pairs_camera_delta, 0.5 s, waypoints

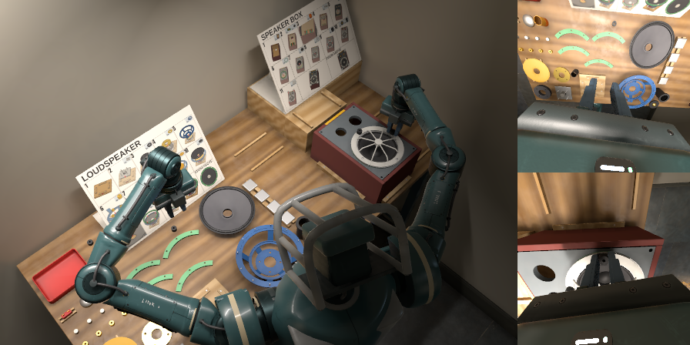R 452 -141 1668, 2 59 81, 81 47 -36, 17. L -218 98 1314, 0 58 81, 83 -46 33, 26. Base. Camera 1430, 0 -59 -81

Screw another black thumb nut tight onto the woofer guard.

R: position x=-1 y=+1 z=-1 rotation rx=+0.6 ry=+37.5 rz=+52.1 grip=-5 | L: position x=+0 y=+0 z=-1 | base forward=+0 left=+0 turn_left=+0.0
